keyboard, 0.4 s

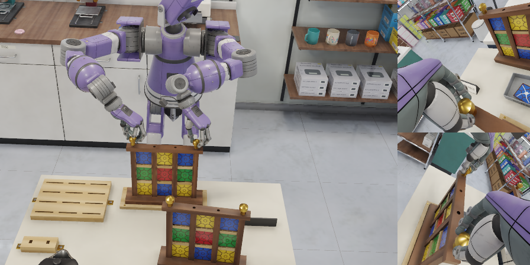R -190 1065 1448, 0 100 0, 96 0 -27, 19, tips 15 30 124, 24 62 125, 7 66 125, -10 43 56. L 40 1071 1443, 0 100 0, -82 0 58, 20, tips 15 -29 124, 24 -65 125, 6 -64 125, -11 -43 56. Base. Camera 1367, 3 58 81, 100 -5 0

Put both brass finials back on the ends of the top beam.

R> f1 x15 L> x15 middle 0 -1 1
